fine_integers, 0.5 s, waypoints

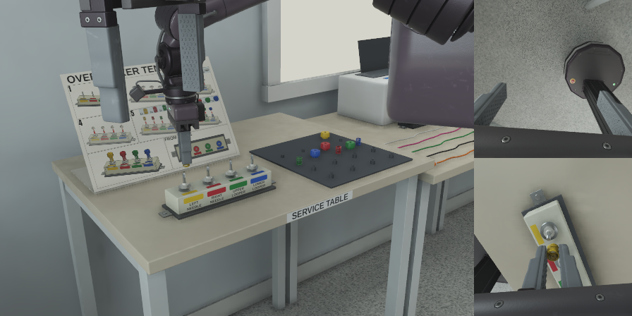R 557 -60 968, -1 0 -100, 67 -74 0, 14. L 286 395 1220, 0 0 -100, 0 -100 0, 110. Base. Camera 37 742 1308, 42 -84 -34, -90 -43 -3
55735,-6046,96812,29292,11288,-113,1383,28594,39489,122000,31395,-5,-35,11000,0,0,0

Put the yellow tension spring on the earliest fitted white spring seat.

55978,-5023,95949,29317,11294,-36,0,28570,39362,122053,31405,-7,-12,11000,8,1,0
